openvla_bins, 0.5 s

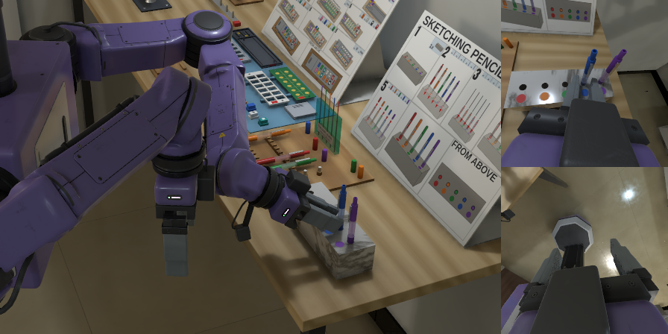R -93 99 1113, -2 83 56, -2 56 -83, 94. L 139 88 1432, 83 38 41, 15 55 -82, 22. Base. Camera 953, 2 -83 -56

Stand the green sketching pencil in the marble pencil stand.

128 128 128 128 128 128 255 112 104 144 101 79 174 59 128 128 128
